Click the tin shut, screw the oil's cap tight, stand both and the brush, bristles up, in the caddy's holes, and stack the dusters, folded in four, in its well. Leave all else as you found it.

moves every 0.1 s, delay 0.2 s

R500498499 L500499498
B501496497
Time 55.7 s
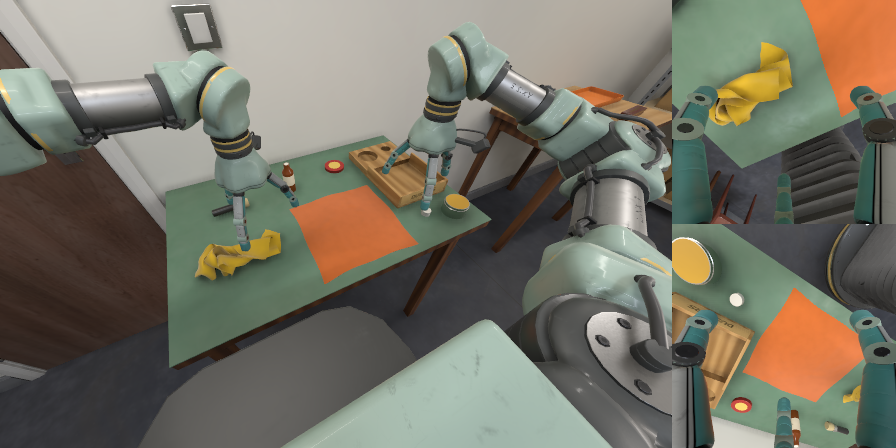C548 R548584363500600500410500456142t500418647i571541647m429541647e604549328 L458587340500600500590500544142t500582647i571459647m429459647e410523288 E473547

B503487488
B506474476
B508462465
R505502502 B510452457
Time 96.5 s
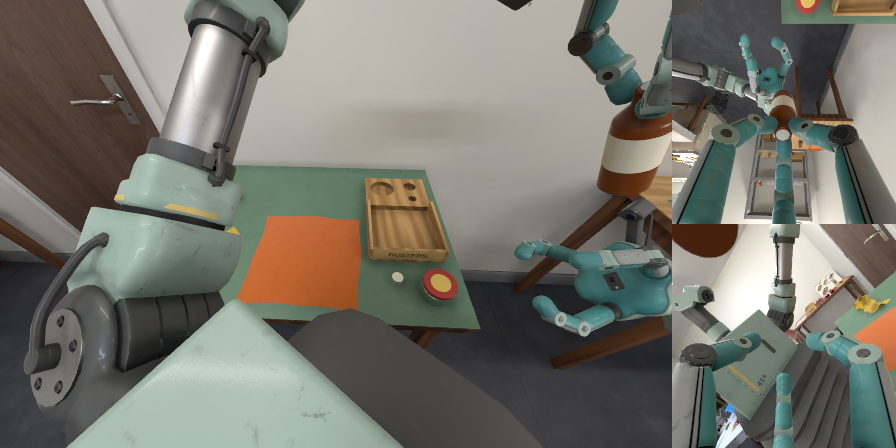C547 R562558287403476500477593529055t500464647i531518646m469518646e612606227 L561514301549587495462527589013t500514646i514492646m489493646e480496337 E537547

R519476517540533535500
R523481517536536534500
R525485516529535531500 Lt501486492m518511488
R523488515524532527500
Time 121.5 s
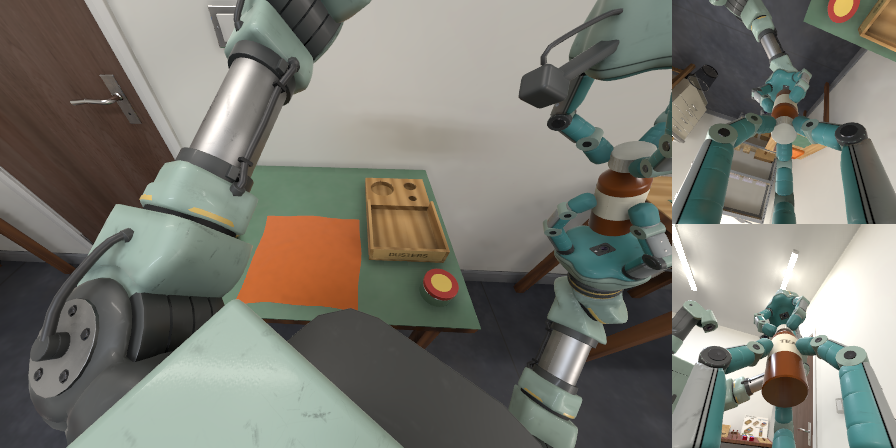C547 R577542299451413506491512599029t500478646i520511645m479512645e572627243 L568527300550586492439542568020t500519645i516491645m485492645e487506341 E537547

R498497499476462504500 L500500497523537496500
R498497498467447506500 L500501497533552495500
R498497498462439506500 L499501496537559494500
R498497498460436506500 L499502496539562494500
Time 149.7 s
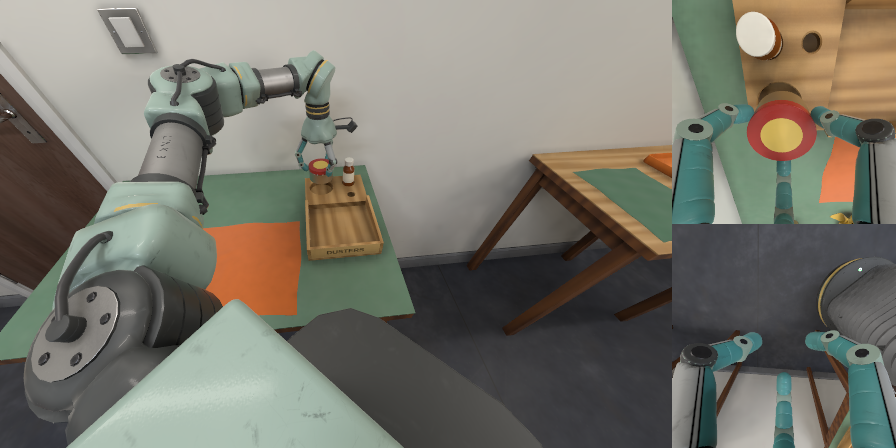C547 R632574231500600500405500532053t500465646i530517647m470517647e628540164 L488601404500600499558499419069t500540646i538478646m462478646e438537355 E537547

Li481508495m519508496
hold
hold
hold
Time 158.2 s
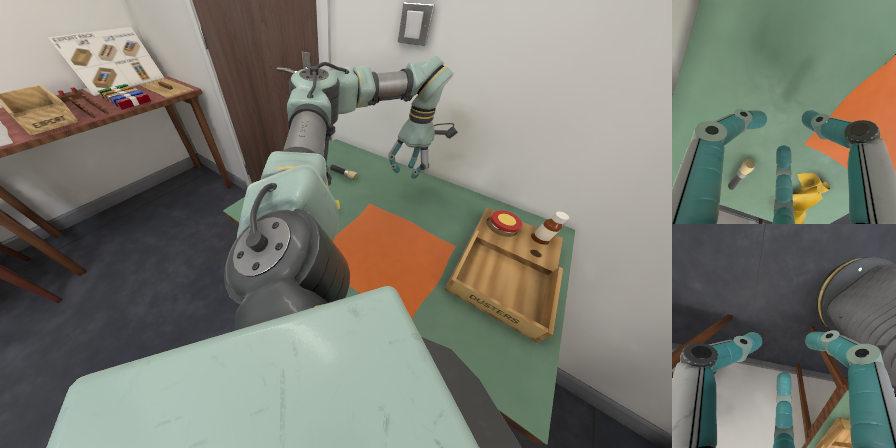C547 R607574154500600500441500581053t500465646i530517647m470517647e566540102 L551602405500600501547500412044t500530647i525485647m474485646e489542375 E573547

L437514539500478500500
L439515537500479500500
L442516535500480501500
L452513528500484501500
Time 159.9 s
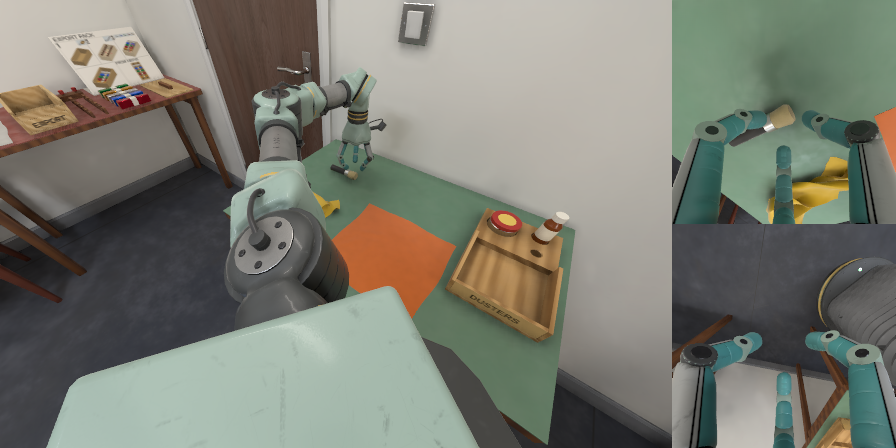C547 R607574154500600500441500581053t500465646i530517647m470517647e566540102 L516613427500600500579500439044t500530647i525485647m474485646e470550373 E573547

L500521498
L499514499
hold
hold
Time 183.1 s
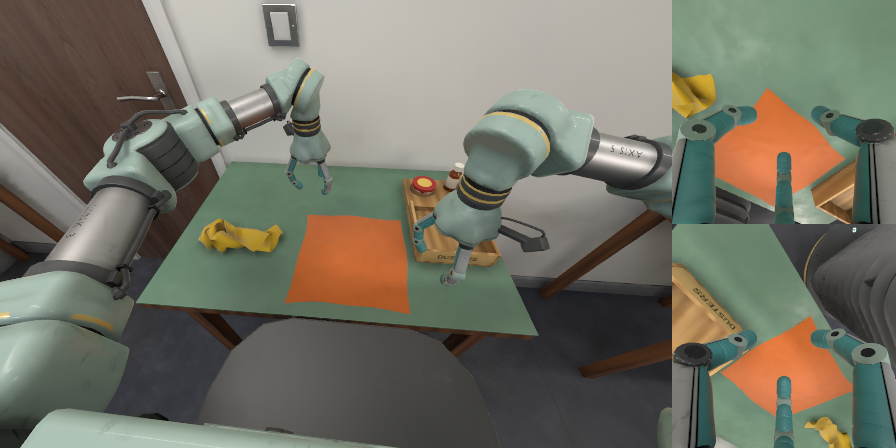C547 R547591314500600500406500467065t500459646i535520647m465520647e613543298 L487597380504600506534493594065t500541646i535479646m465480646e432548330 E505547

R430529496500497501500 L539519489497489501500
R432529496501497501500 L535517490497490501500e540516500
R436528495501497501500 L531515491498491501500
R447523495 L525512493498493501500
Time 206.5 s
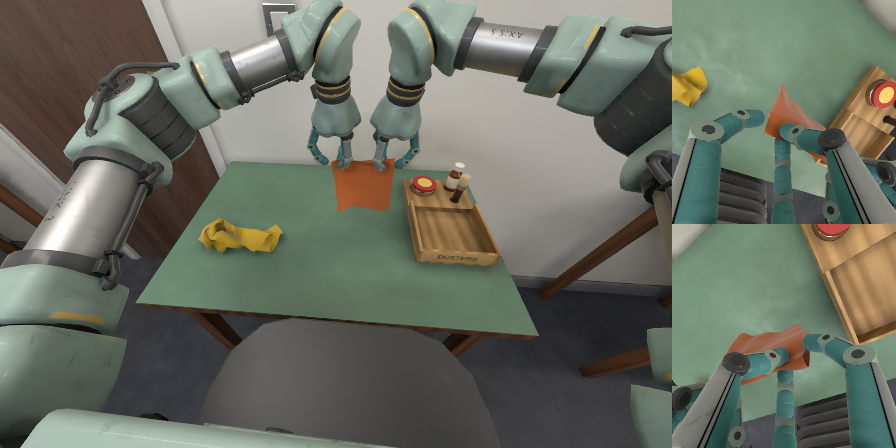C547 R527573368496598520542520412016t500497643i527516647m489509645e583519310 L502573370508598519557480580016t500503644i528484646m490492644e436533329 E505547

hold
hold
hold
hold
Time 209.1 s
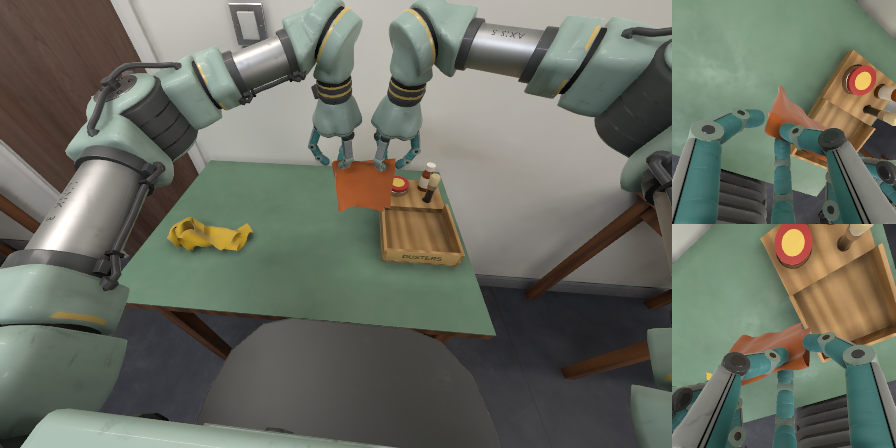C547 R527573368496598520542520412016t500497643i527516647m489509645e580519310 L502573370507598519557480580016t500503644i528484646m490492644e433533329 E505547

B504438502
B504443502
R499498498 B503451502
B503461502
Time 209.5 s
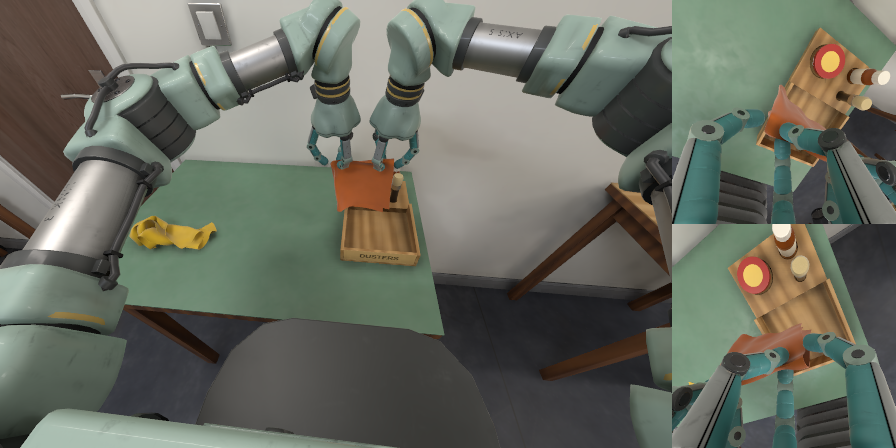C547 R527573368496598520542520412016t500497643i527516647m489509645e579519310 L501573370507598519557480580016t500503644i528484646m490492644e432533329 E505547

L495499499 B502472501
B501485501
hold
hold
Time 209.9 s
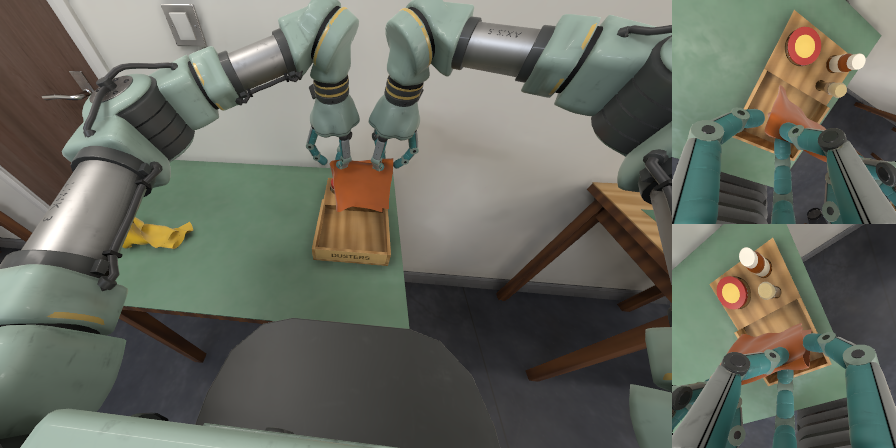C547 R526573368496598520542520412016t500497643i527516647m489509645e580519310 L500573370507598519557481580016t500503644i528484646m490492644e433533329 E505547

hold
hold
hold
hold
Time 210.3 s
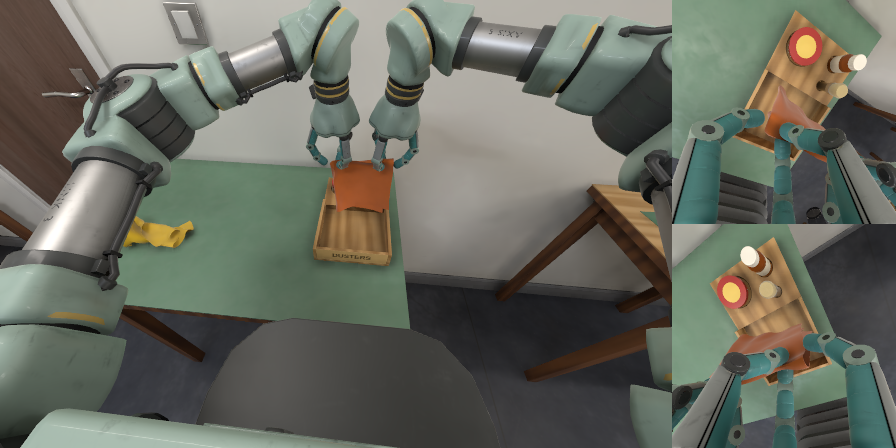C547 R527573368496598520543520412016t500497643i527516647m489509645e583519310 L501573370508598519557480580016t500503644i528484646m490492644e436533329 E505547

hold
hold
hold
hold
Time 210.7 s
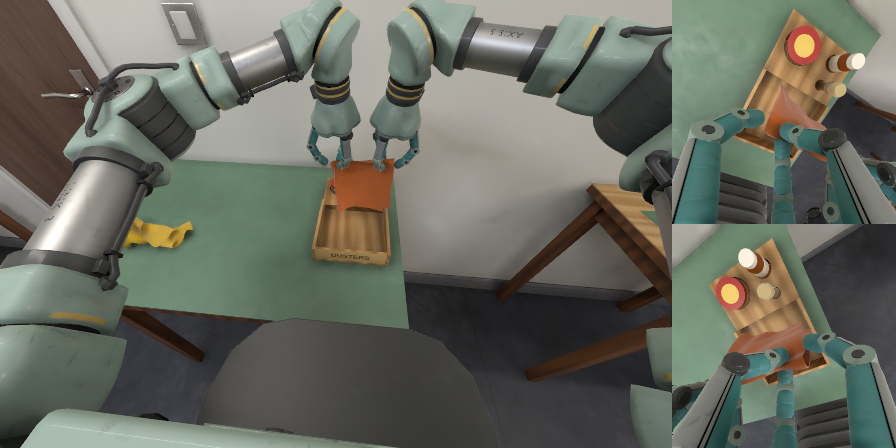C547 R527573368496598520542520412016t500497643i527516647m489509645e582519310 L501573370507598519557480580016t500503644i528484646m490492644e436533329 E505547

hold
hold
hold
hold
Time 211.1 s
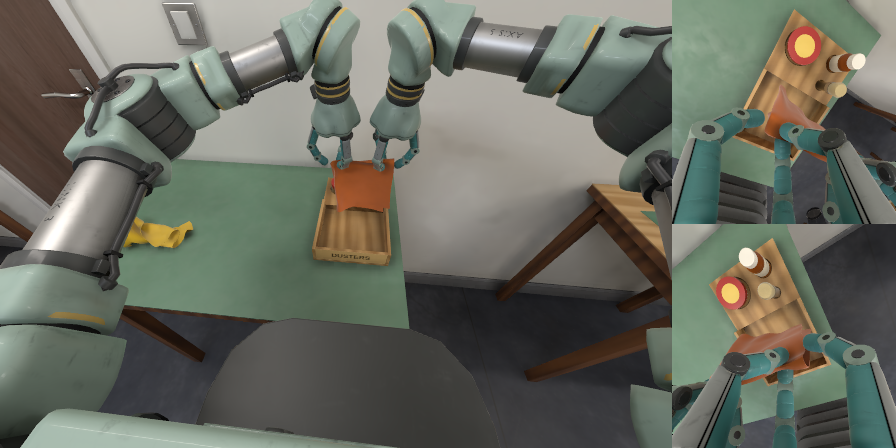C547 R527573368496598520542520412016t500497643i527516647m489509645e582519310 L501573370508598519557480580016t500503644i528484646m490492644e436533329 E505547

hold
R499504509506501499500 L499504509505501500500
R498512519511501499500 L498511520511501499500
R497525528517502498500 L497524529516502498500
R497536529518502498500 L497535530519502498500
R497544513515501499500 L497544515515501498500
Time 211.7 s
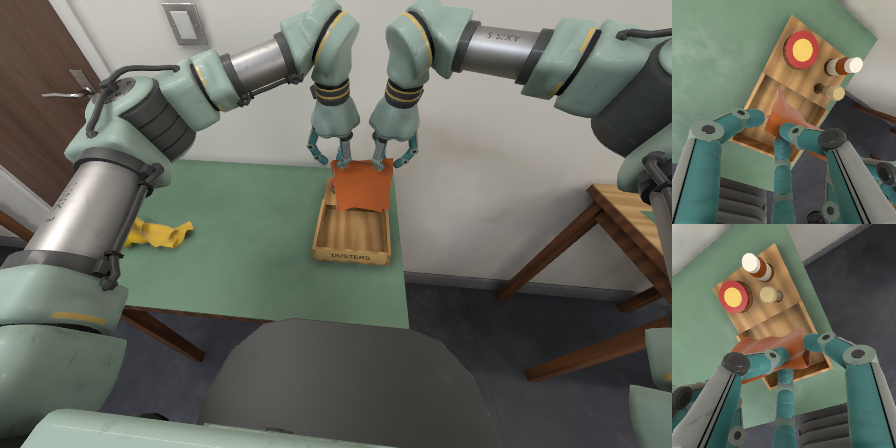C547 R527574370497597524542523412016t500497643i527516647m489509645e582520310 L501574373508597523557477579016t500503644i528484646m490492644e435534329 E505547

R497547494 L497547496
R497545473503500500500 L497545475503500500500
R496542461498500501500 L496542461498500500500
R496540454495500501500 L496540454496500501500
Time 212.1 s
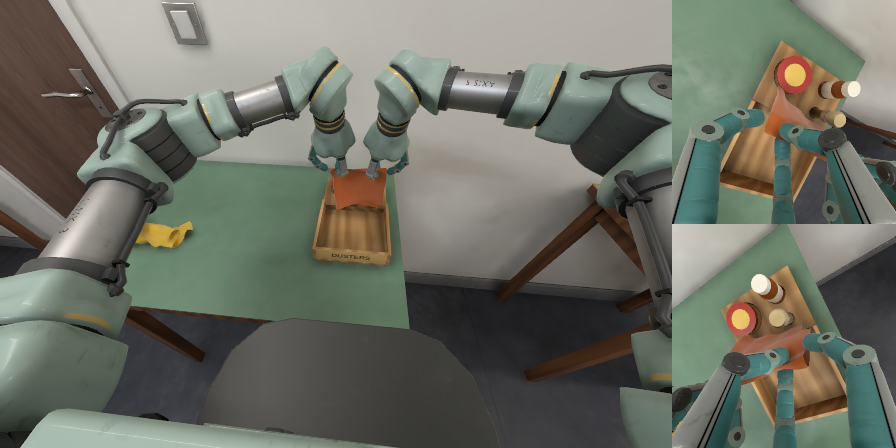C548 R526587376499592539541536416016t500497643i527516647m489509645e584528312 L501587379510592538558464573016t500503644i528484646m490492644e431545329 E505547

R496539452494500501500 L495540451494500501500
R496539451494500501500 L495539451494500501500e489531496
R496538452494500500500 L495538452493500500500e491529496
R496532458494500500500 L495533458494500500500e493526496
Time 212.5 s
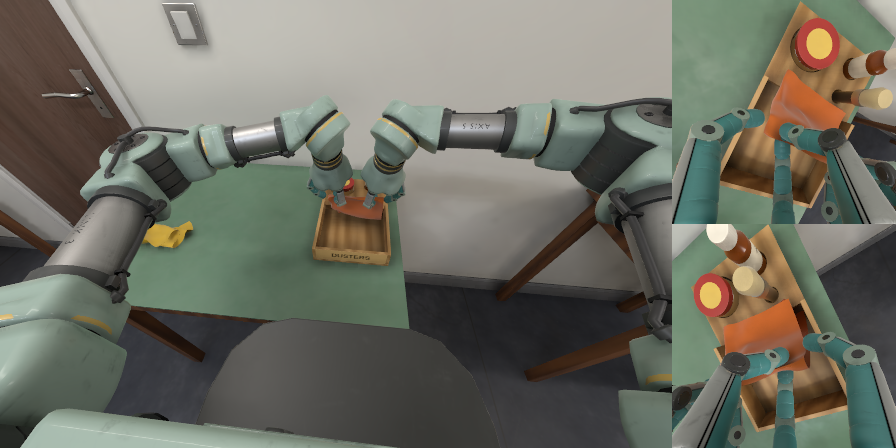C547 R525600364498593537541534415016t500497643i527516647m489509645e588535312 L499600367509593536558466574016t500503644i528484646m490492644e426553329 E505547

R497525466495500500500 L496525466495500500500e494521496
R498515479 L497516478
R499508488
Li500498501
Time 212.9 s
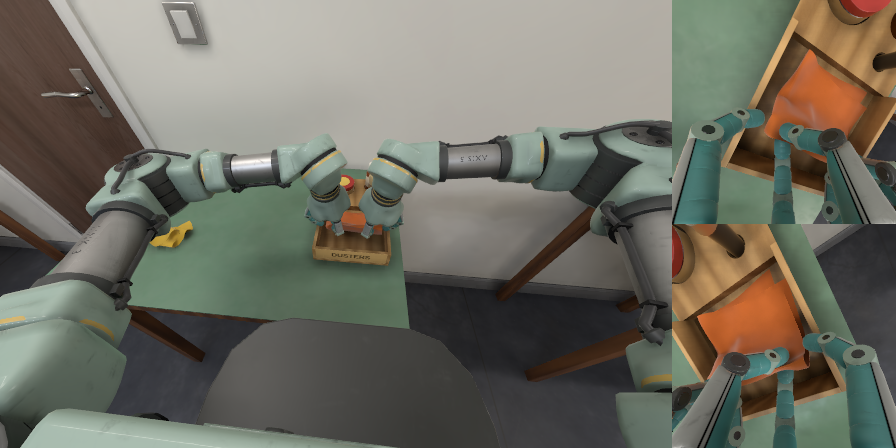C547 R523611351498595531541529414016t500497643i527516647m489509645e590540312 L498611354509595530558470576016t500503644i528484646m490492644e423561328 E505547

Ri502502500 Li500496501
Ri503505500 Li501494502
Ri504507501 Li502492502
Rt500488502i491497501m493502502 Lt500511502i491504501m492498503
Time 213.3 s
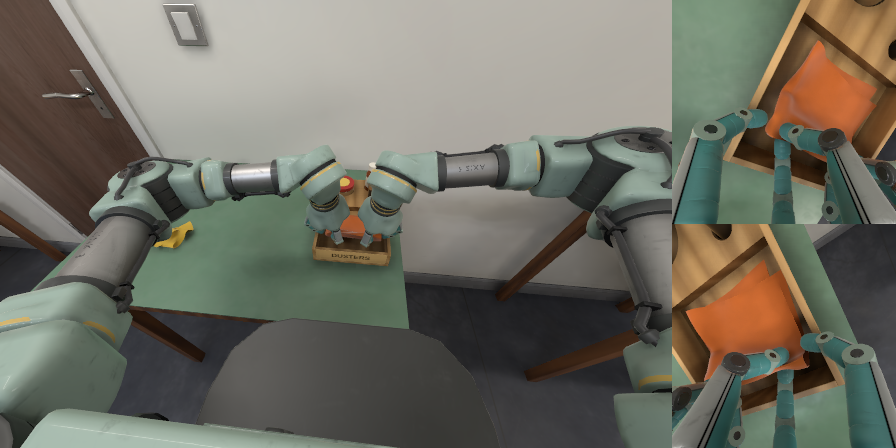C547 R523613348498595530541528413015t500497643i527514646m489509645e590542312 L498613351509595529558471576014t500503644i526486646m490492644e423563327 E505547

Rt500468503i497500502m484507502 Lt500531502i497500500m482492502
Rt500465502i497500501m481508501 Lt500535502m479491502
Rt500482501i502502500m490505500 Lt500518501i503498500m489494501
Rt500499500m497502500 Lt500501500m498498500
Ri503502500m502500500 Li504498501
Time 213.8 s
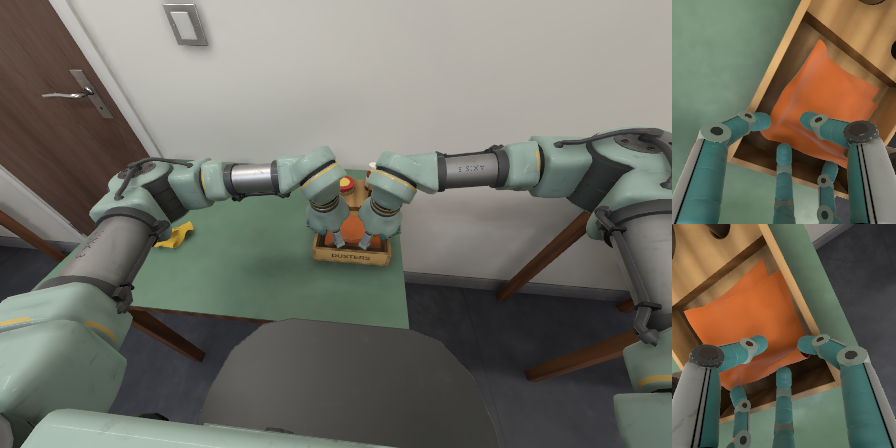C547 R523614348498595530541528413042t500467646i522513647m474514647e590542312 L497614351509595528558472576043t500533646i522487646m474486647e423563327 E505547

hold
Rt500502500i503502500 Li504497500
Ri503502500 Li505497500m501501500
hold
Ri503502501 Li505497501
Ri503502501
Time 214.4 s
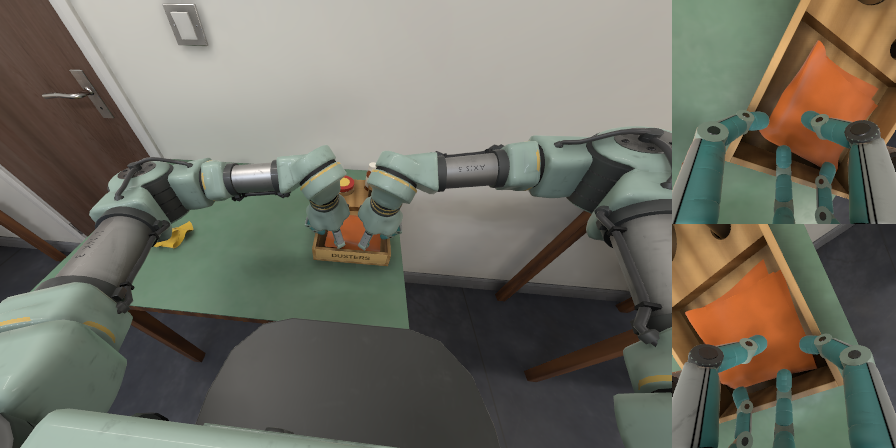C547 R523614348498595530541528413041t500471646i524514646m475515647e590542312 L497614351509595528558472576042t500530646i524486646m475485647e423563327 E505547

Ri504502501 Li505497502
hold
R500498499 L499498499
R500492499 L499492499
R500485499i504503501 L499485499i505497502
R500476499i503502501 L500476499
R500470499i499500500 L500470499i501499501
R500471499i498498500 L500470499i497501499
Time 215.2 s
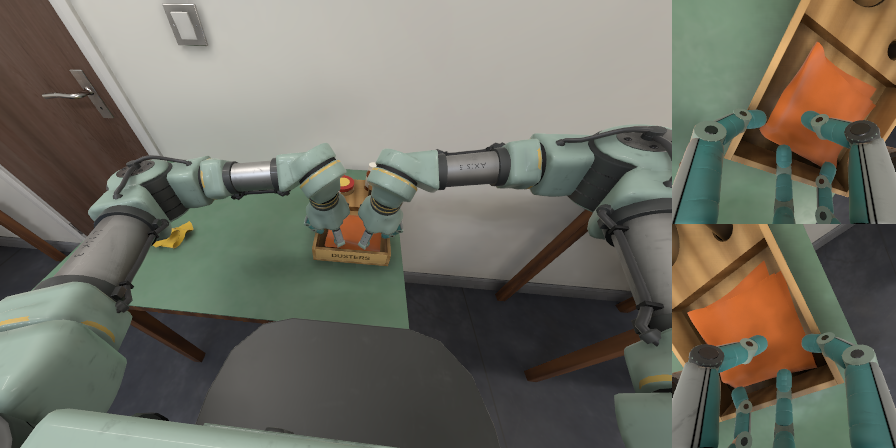C547 R523612348498595530541528413043t500471646i527515647m475515647e590541312 L497612351509595528558472576044t500530646i527485647m475486647e423562327 E505547

R500475499 L500475499i496502499
R500484499 L500484499
Ri499500500
hold
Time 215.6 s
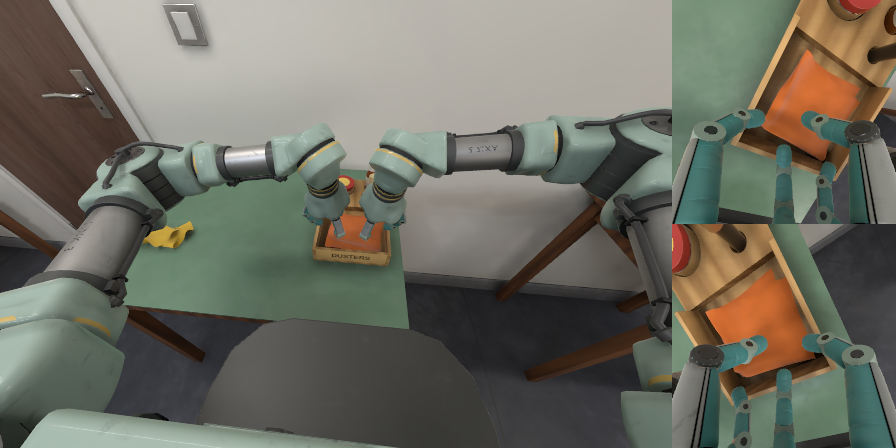C547 R523604348498595530541528413043t500471646i526515647m475515647e591536311 L497604351509595529558471576044t500530646i527484647m475486647e423556328 E505547

hold
L500498499
hold
hold
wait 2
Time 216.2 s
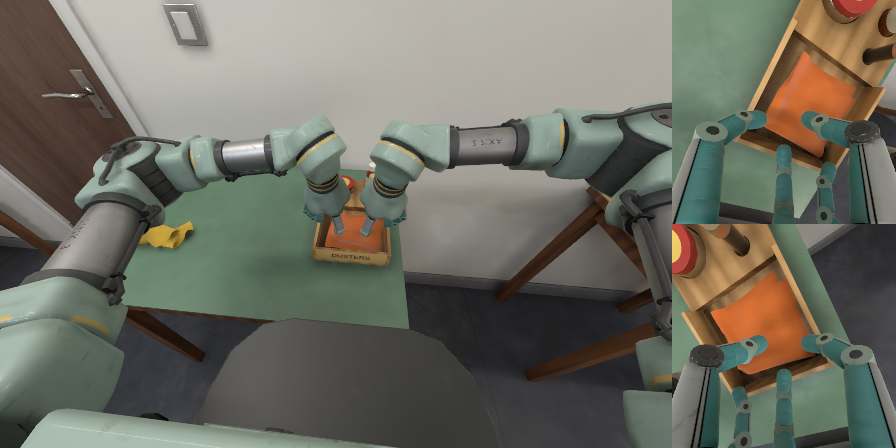C547 R523602348498595530541528413042t500471646i526515647m475515647e591534311 L497602351509595528558472576042t500530646i525485647m475486647e423555328 E505547

L501498499
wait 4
B500502500
B500508500
B499517499
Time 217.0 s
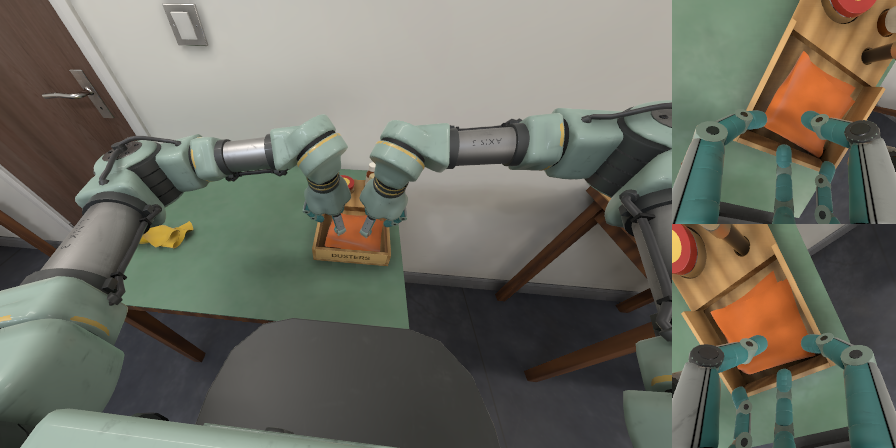C547 R523602348498595530541528413042t500471646i526515647m475515647e591534311 L498602351509595528558472576042t500530646i525485647m475486647e423555328 E505547

R497498499500500500500 L497499500500500500500 B499526499
B499535499
B499544500
B498551499
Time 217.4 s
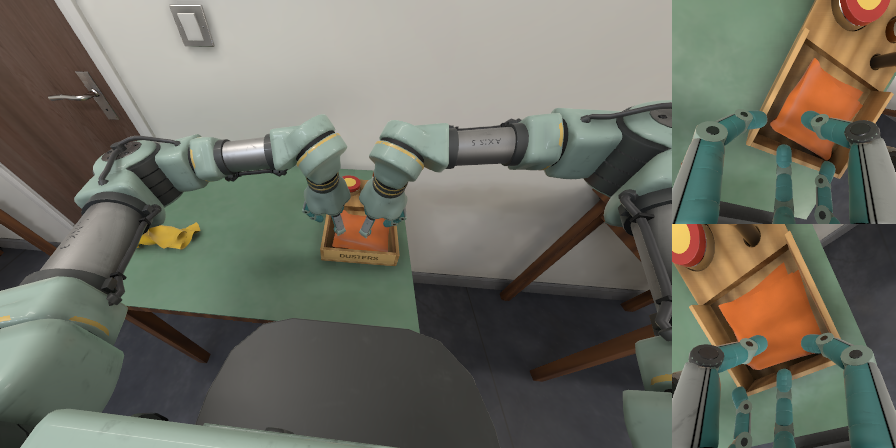C547 R522602348497595530541528413042t500471646i526515647m475515647e591534311 L497602351509595528558472576042t500530646i525485647m475486647e423555328 E505547

B498557499
B497562498
B497566499
B497569499
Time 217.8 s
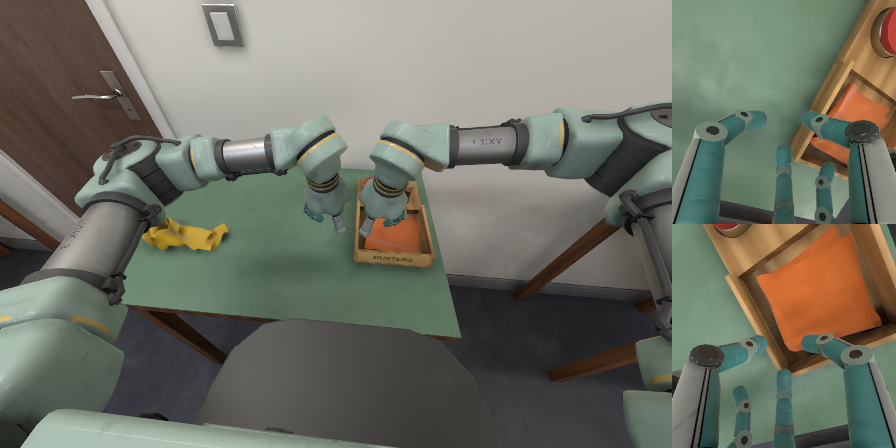C547 R523602348497595530541528413042t500471646i526515647m475515647e593534311 L497602351509595528558472576042t500530646i525485647m475486647e426554328 E505547

B498571499
L499499499 B498572498
B498571498
B497570498
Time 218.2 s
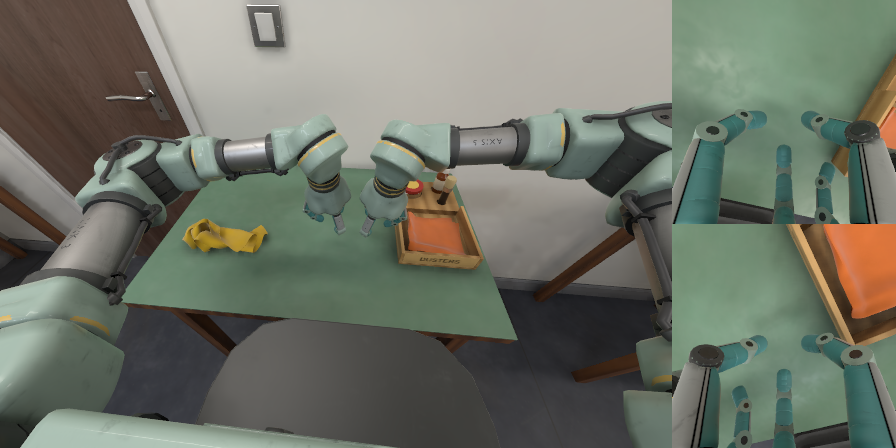C547 R523602348497595530541528413042t500471646i526515647m475515647e595535311 L498602351509595528558472576042t500530646i525485647m475486647e427554328 E505547

B497567499
B498562499
B498556499
B498550499
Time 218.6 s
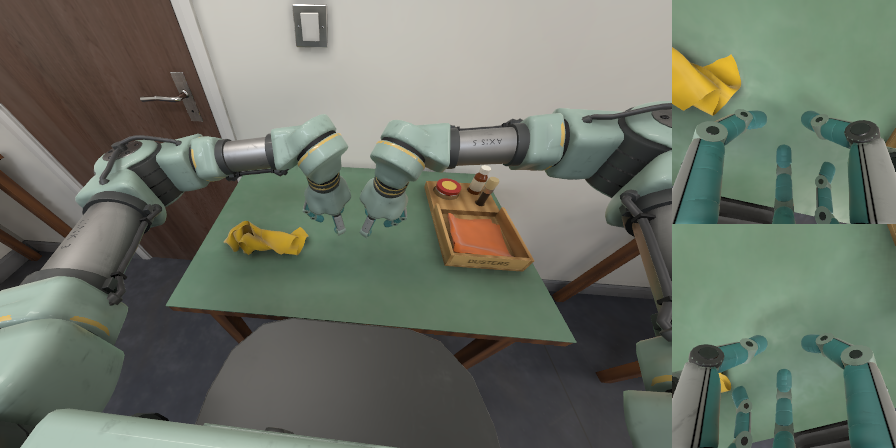C547 R523602348498595530541528413042t500471646i526515647m475515647e595535311 L498602351509595528558472576042t500530646i525485647m475486647e427554328 E505547

B498543499
B499535499
B499527499
B499517500
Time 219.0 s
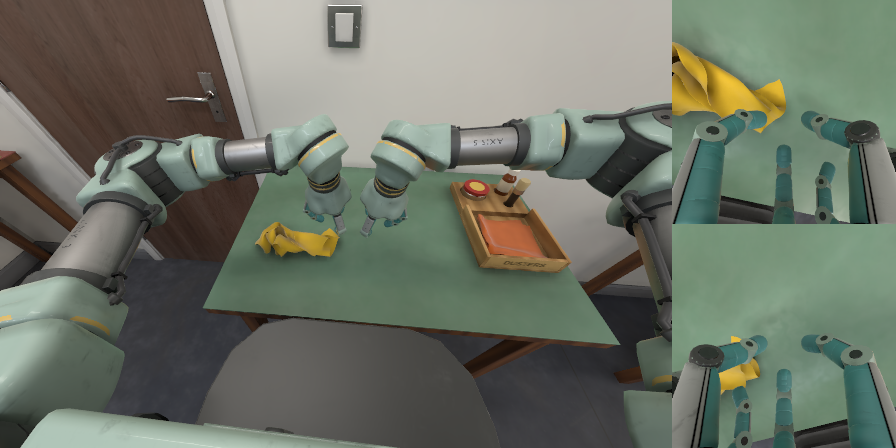C547 R524602348498595530541528413042t500471646i525515647m475515647e594535310 L498602351509595528558472576042t500530646i525485647m475486647e426554328 E505547

B500508500
hold
hold
hold
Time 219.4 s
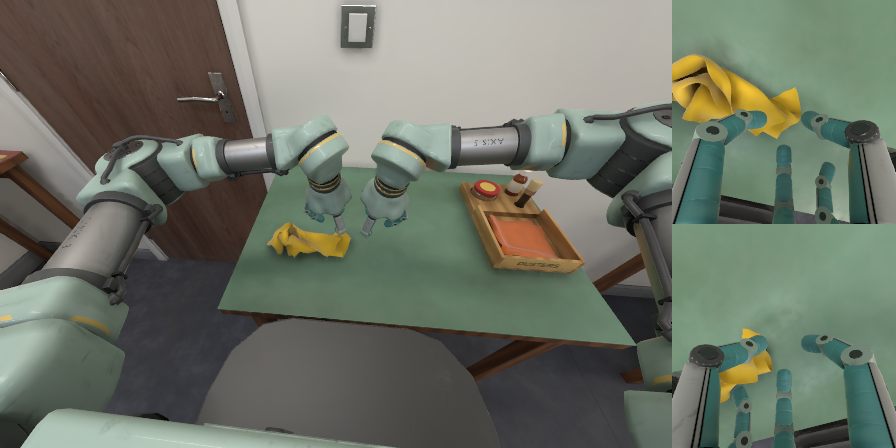C547 R524602348498595530541528413042t500471646i525515647m475515647e592535311 L498602351509595528558472576042t500530646i525485647m475486647e425554328 E505547

hold
R499498500499494499500 L497499497497502501500
R501499502498486498500 L496499495495503502500
R503499504497477496500 L495499493493505503500
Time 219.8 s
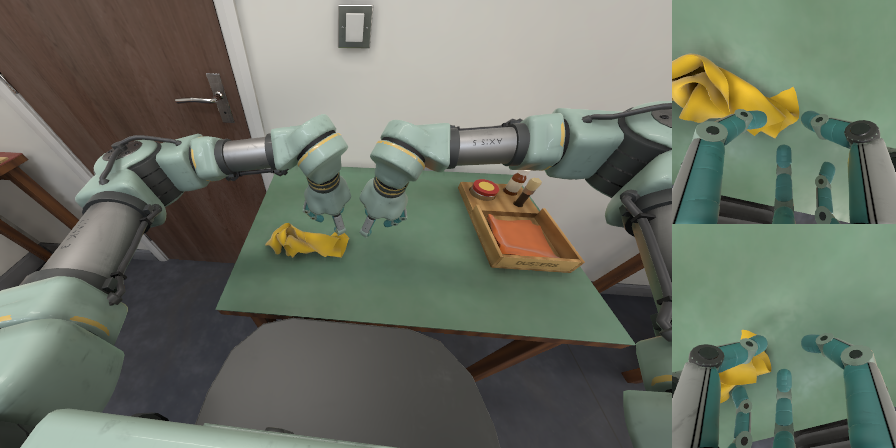C547 R523602348497595530541528413042t500471646i525515647m475515647e591535311 L498602351509595528558472576042t500530646i525485647m475486647e423554328 E505547

R504499506496470495500 L494500492491505503500
R503499506496466494500 L493501491489506504500
R503499507496464494500 L491502491488507505500
R503499507495463494500 L491503490487509506500
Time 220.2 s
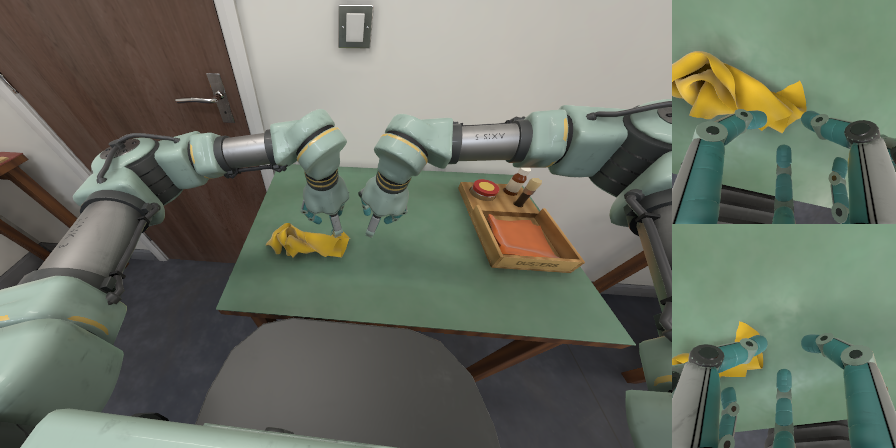C547 R524602350495597525562523425042t500471646i525515647m475515647e591534310 L496602349507598521562480575042t500530646i525485647m475486647e423554328 E505547

R503499507495463494500 L491504490487509506500
R503500507495463494500 L493506491489507504500
R502500507495463494500 L495508493492504503500
R502500507495462494500 L496510494
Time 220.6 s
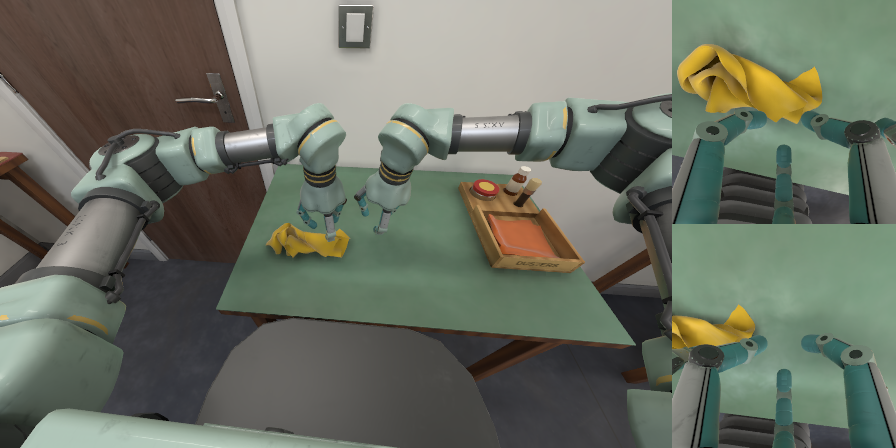C547 R525602352493598518587515453042t500471646i525515647m475515647e591532310 L493603346502600507570494571042t500530646i525485647m475486647e423552328 E505547

R502500507495462494500 L496510495497502501500
R503500507495462494500 L497507497
R502500507495463494500 L498504498
R503501507495463494500
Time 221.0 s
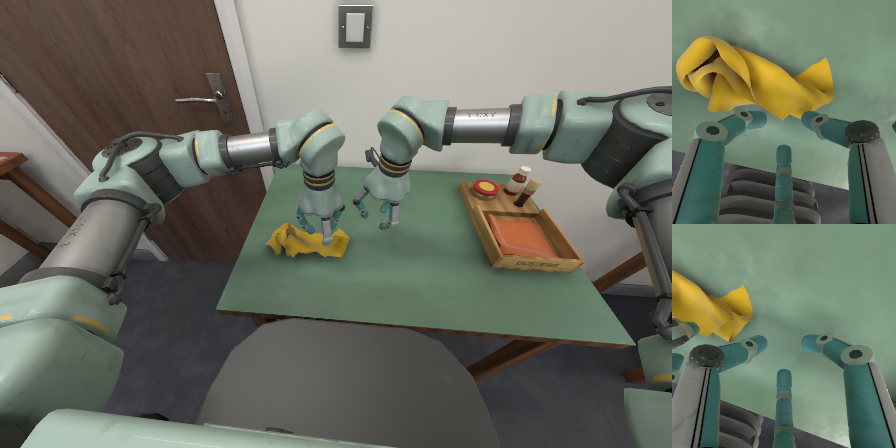C547 R525603354494599509599507491042t500471646i525515647m475515647e588531311 L492607344500600501572499569042t500530646i525485647m475486647e424553328 E505547

R502501507496465495500
R502501505496470495500
R501500504497476496500
R501499502498485498500
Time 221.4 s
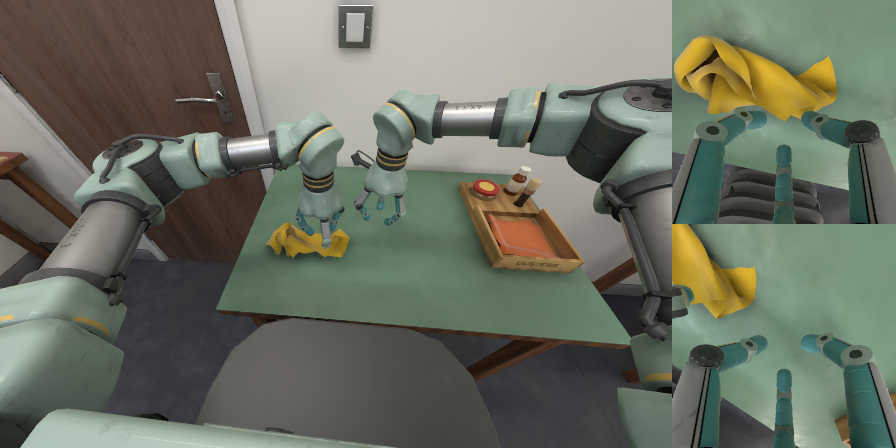C547 R526603356498600502596502529042t500471646i525515647m475515647e583529313 L491608344500600500572500569042t500530646i525485647m475486647e423554328 E505547

hold
hold
R500499499
hold
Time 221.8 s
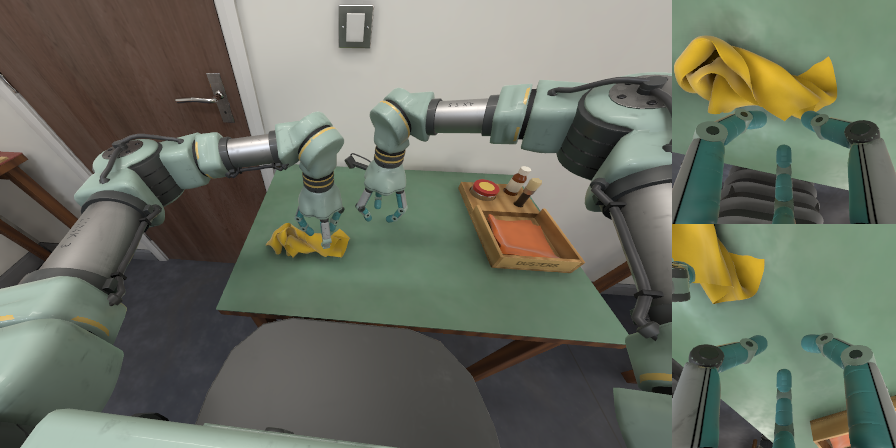C547 R527604357500600500590500544042t500471646i525515647m475515647e580529314 L491608344500600500572500569042t500530646i525485647m475486647e423554328 E505547

hold
L501508498
L502518498500499500500
L502529497
L502533497500498501500
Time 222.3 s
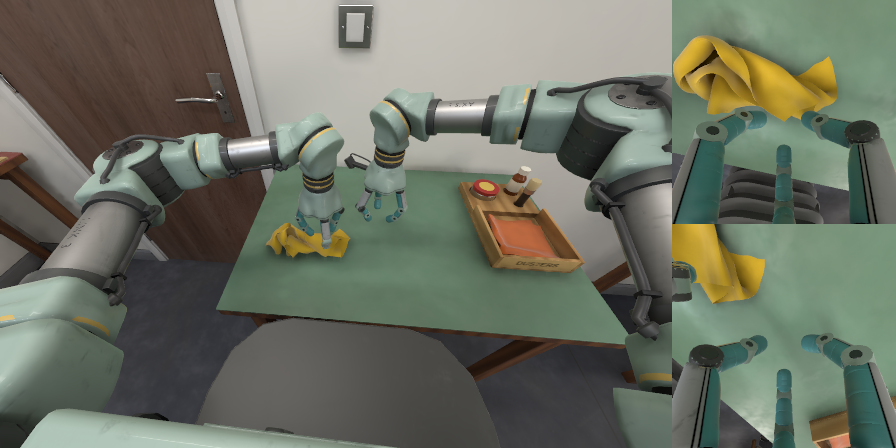C547 R527604358500600500589500545042t500471646i525515647m475515647e580529314 L492609344500600500572499569042t500530646i525485647m475486647e423554328 E505547

L502531497
L502525497
L502516494
L502509491
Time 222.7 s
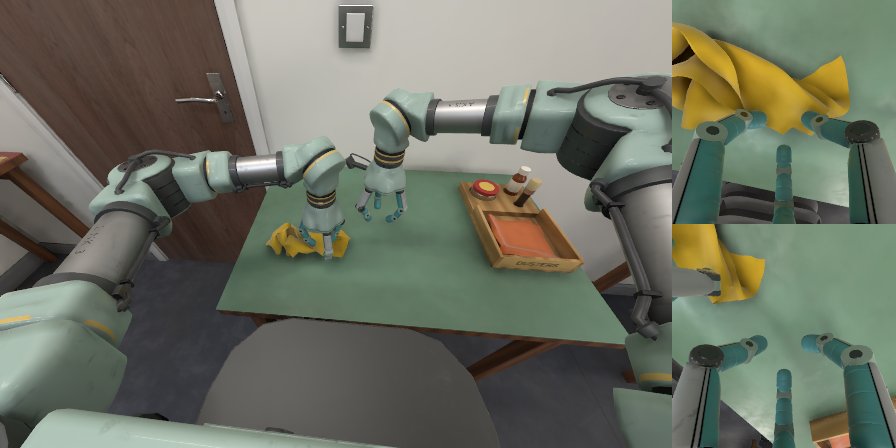C547 R527604357500600500590500545042t500471646i525515647m475515647e580529314 L492619344500600500571500570042t500530646i525485647m475486647e424560328 E505547

L503504488
L503500487
L503496488
L503492490
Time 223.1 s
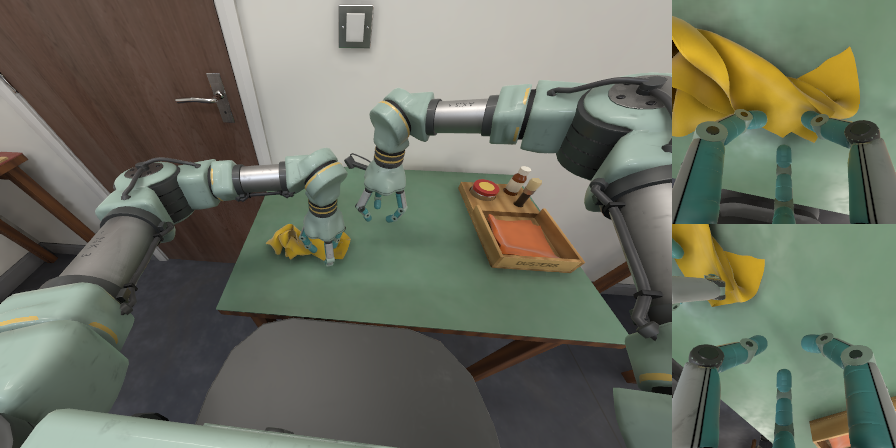C547 R527604357500600500590500545042t500471646i525515647m475515647e580529314 L493622341500600500571500570042t500530646i525485647m475486647e424563328 E505547

L502492494
L501494496
hold
hold
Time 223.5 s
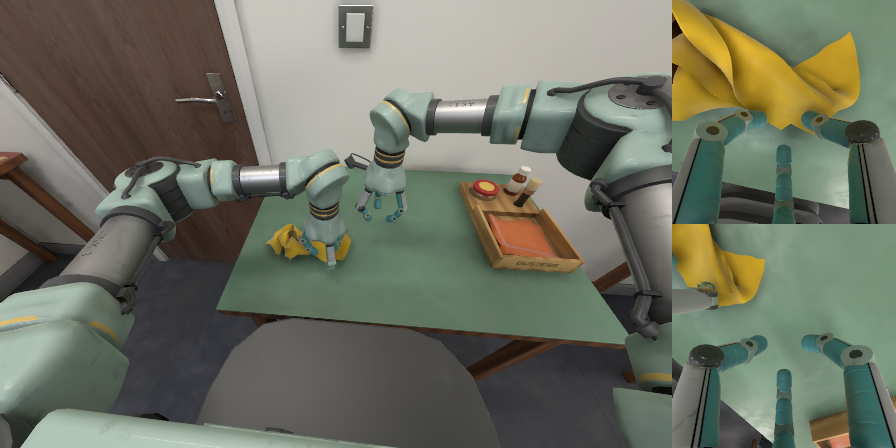C547 R527604358500600500590500545042t500471646i525515647m475515647e580529314 L494621339500600500571500570042t500530646i525485647m475486647e425563328 E505547

hold
L500499501500497498500t500496501i496503500m504502500
L499500502501494496500
L499503503501493496500t500498500i499501500m501501500
L499507502501495497500t500496498i494504498m506503498
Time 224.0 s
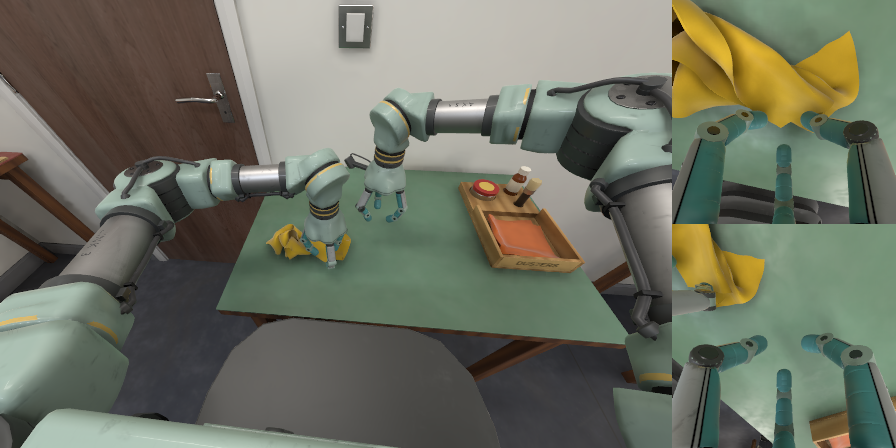C547 R527604358500600500590500545042t500471646i525515647m475515647e580529314 L494620339500600500570500571039t500528647i524486647m477486647e425563328 E505547

L500510501t500498500i499500500m501501500
L500511500t500499500
L500508499
hold
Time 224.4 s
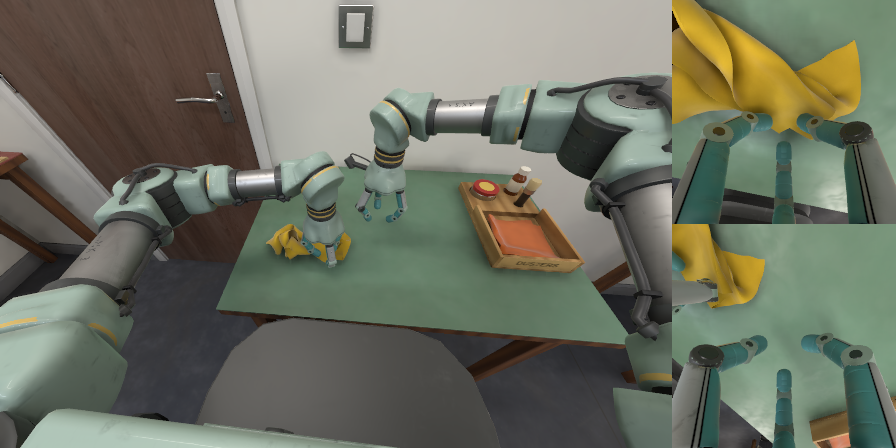C547 R527604358500600500590500545042t500471646i525515647m475515647e580529314 L494623340504600501566497575031t500524646i520489646m480488646e423566327 E505547

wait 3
Li502499500
Lt500495500i497502500m504502500
hold
Lt500495500m505503500
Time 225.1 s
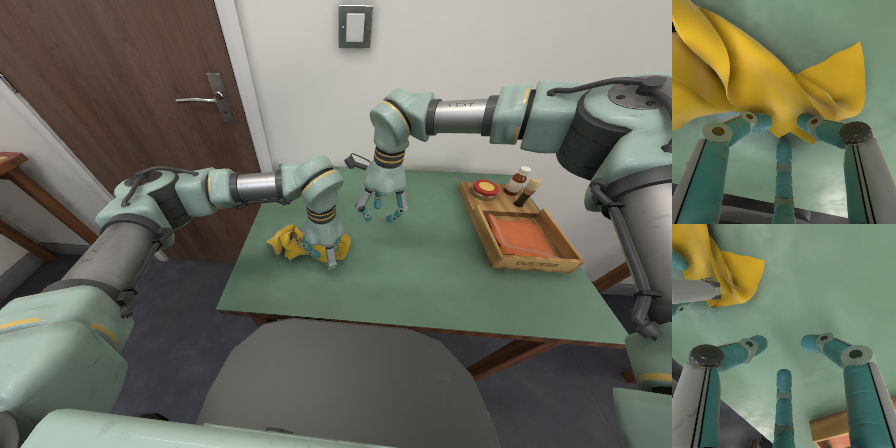C547 R527604358500600500590500545042t500471646i525515647m475515647e580529314 L493624340503600501566497575032t500524646i520488646m479488647e423567327 E505547

Lt500495500i497502501m505503500
Lt500495500i497502501m505503500
Lt500495500i497502501m505503500
Lt500495500i496502501m505503500
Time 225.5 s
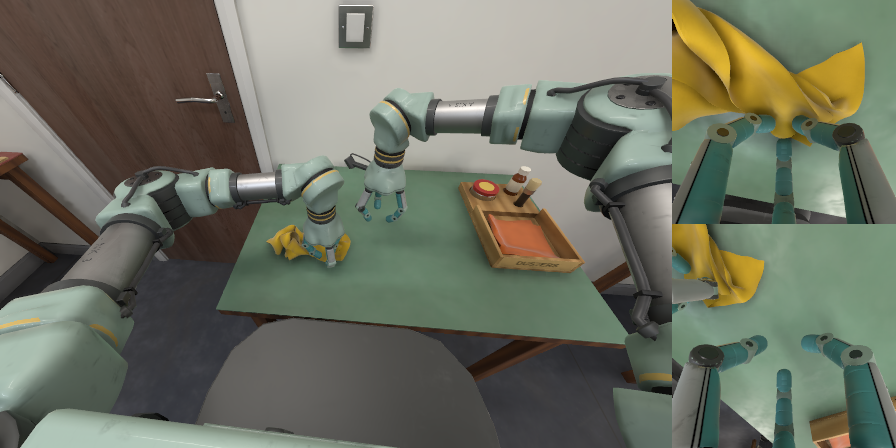C547 R527604358500600500590500545042t500471646i525515647m475515647e580529314 L494624340504600501566497575020t500518647i516491646m485491647e423567327 E505547

Lt500495500i496502500m505503500
Lt500495500i496502500m505503500
Lt500495500i496502500m505503500
Lt500494500i495502500m506503499
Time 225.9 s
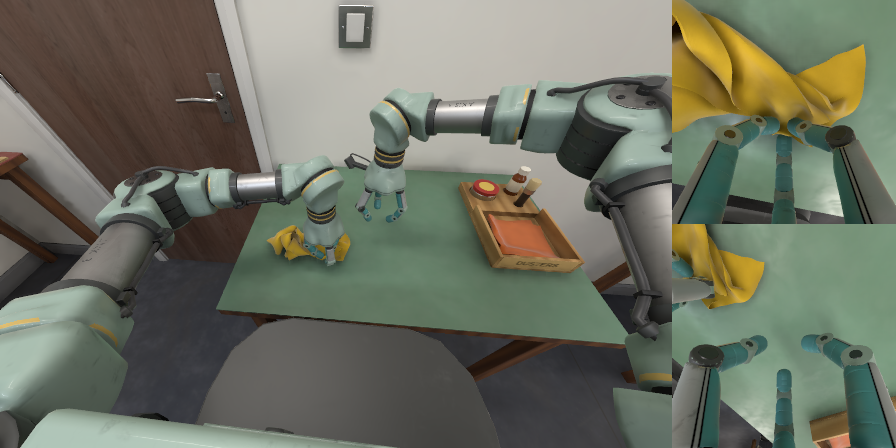C547 R527604358500600500590500545042t500471646i525515647m475515647e580529314 L494624340504600501566497575010t500513647i512493647m490494647e423567327 E505547

Lt500494499i495503500m507503499
Lt500498499i495503500m503502499
Lt500496498i497502498m505503497
Lt500491496i492505495m510506494
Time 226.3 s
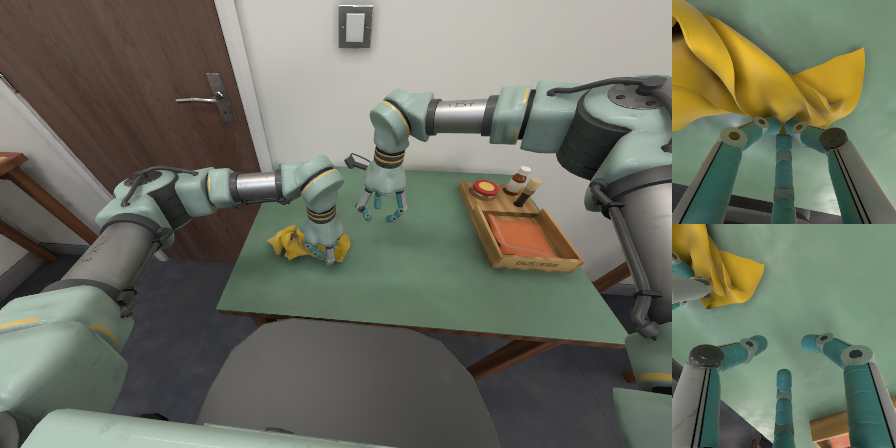C547 R527604358500600500590500545042t500471646i525515647m475515647e580529314 L494624340504600501566496575005t500510648i510494648m492495649e423567327 E505547

Lt500487494i488507492m516509491
Lt500485493i485509491m519511489
Li487507492m518511488
Lt500487493
hold
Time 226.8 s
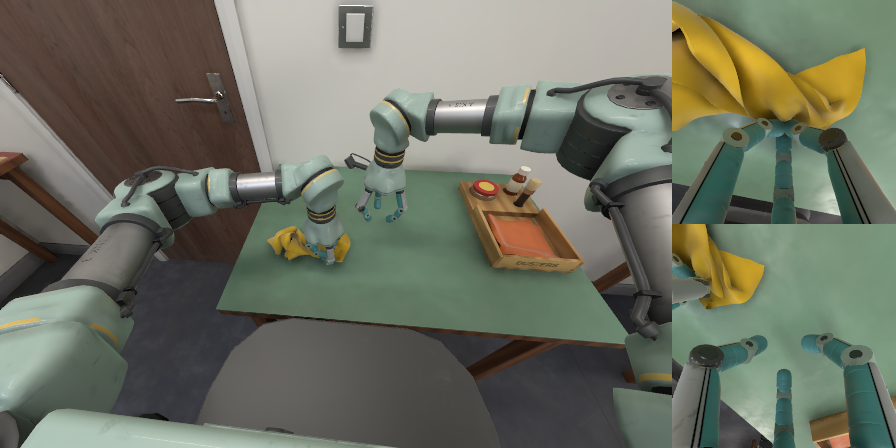C547 R527604358500600500590500545042t500471646i525515647m475515647e580529314 L494624340504600501566497575000t500508647i506498645m492495648e422567327 E505547

hold
hold
hold
L499500499
hold
hold
L500500498
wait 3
L500499499
hold
R496499499 L500499499502500499500
R486499500 L500498498505500498500e495508497
R475499501 L499498497509500497500
R466499501 L499498497512500496500
